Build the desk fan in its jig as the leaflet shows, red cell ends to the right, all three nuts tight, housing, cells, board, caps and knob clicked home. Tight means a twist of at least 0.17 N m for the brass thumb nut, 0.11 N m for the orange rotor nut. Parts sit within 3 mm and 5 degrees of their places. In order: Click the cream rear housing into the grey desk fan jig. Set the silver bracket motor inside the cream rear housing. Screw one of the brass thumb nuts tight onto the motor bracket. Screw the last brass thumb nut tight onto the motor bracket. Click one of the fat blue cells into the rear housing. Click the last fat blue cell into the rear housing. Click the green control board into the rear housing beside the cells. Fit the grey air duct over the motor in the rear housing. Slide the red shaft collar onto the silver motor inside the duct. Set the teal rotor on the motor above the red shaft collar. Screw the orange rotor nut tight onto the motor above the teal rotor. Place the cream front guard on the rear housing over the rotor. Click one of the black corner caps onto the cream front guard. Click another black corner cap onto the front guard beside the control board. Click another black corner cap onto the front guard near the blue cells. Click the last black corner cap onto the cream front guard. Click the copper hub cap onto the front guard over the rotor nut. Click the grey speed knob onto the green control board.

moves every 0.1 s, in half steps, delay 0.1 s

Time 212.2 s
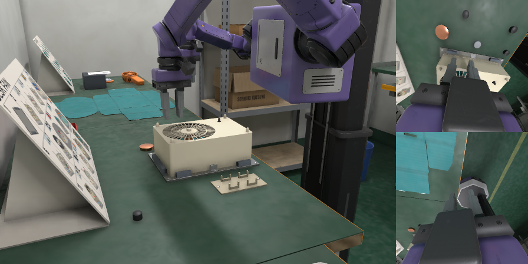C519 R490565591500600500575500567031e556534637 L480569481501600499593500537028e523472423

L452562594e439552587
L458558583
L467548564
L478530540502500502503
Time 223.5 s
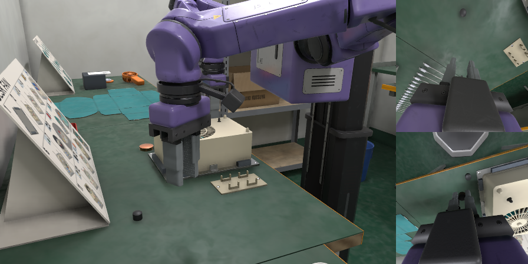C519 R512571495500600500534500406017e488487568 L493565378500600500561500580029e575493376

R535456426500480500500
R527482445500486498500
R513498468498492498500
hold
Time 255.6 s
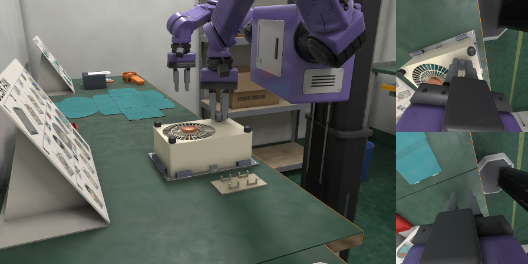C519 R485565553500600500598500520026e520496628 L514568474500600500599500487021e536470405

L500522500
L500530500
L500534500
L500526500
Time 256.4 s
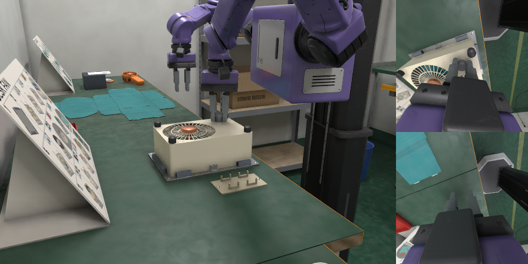C519 R485565553500600500598500520026e520496628 L514569474500600500599500487031e536470405

L500496500
hold
hold
hold
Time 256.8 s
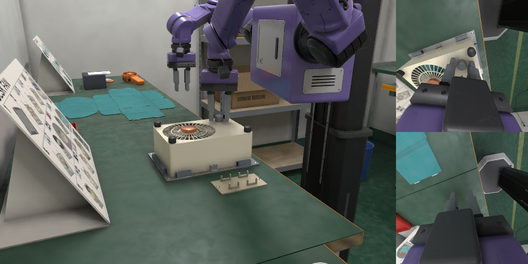C519 R485565553500600500598500520026e520496628 L514569474500600500599500487031e536470406

hold
L500480500
L498460498500500500504
L492446490e534492479
L484448480500500500506e535498473
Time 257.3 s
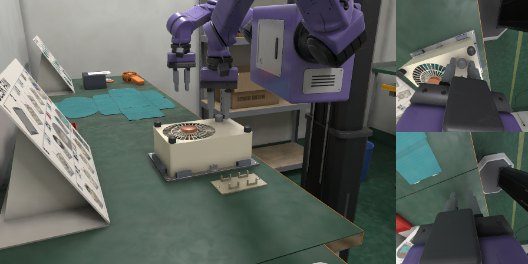C519 R485565553500600500598500520026e520496628 L514565474500600500599500487035e539469404

L477462468e529508470
L472476459498500500511e528512467
L472482434e540524452
L473480410498500500509
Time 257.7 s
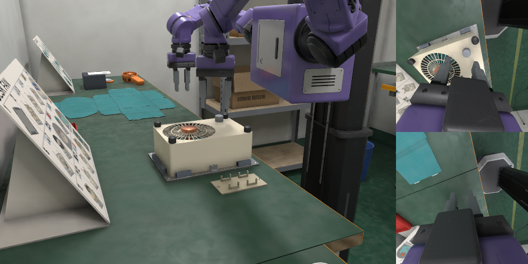C519 R485565553500600500598500520026e520497628 L510558468500600500599500487052e545471398

L487478388
L500480375500500500506
L515484372
L525486374498500500503e610608423
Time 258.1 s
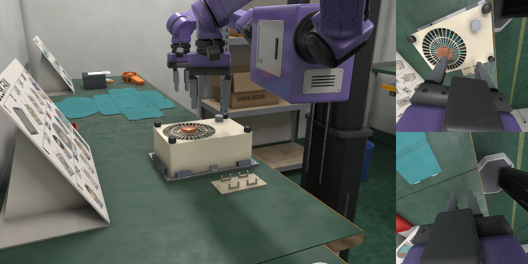C519 R485565553500600500598500520026e521497628 L508555449500600500599500487067e561480384

L532486378498500500500e606642432
L536488379e600670447
L540490380
L541492384e588652491
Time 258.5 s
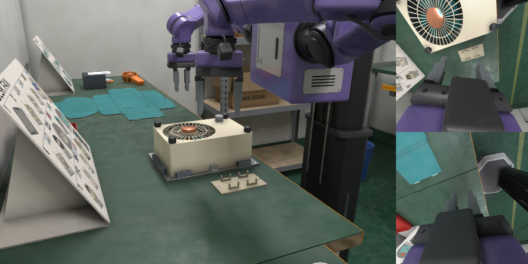C519 R485565553500600500598500520026e521497628 L513552428500600501599500487070e580508374

L534492403
L527494428
L516496458
hold
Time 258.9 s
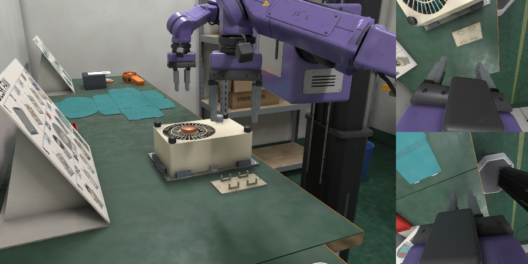C519 R485565553500600500598500520026e520496628 L519551412500600501599500487070e589524375

L501500494
hold
hold
hold
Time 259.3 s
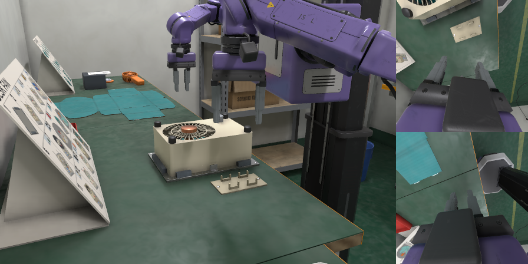C519 R485565553500600500598500520026e520496628 L519551411500600500599500487070e589524375

hold
hold
hold
hold
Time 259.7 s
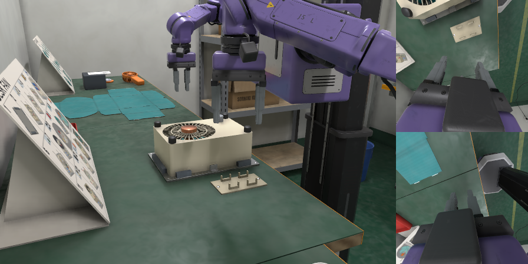C519 R485565553500600500598500520026e520496628 L519551411500600500599500487070e589524375

hold
hold
hold
hold
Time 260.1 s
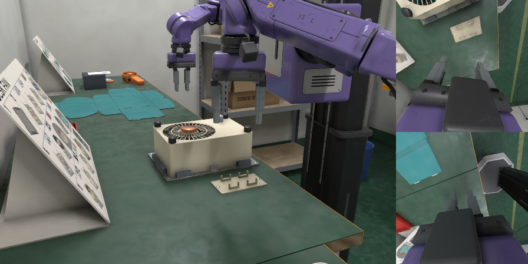C519 R485565553500600500598500520026e520496628 L519551411500600500599500487070e589524375

done
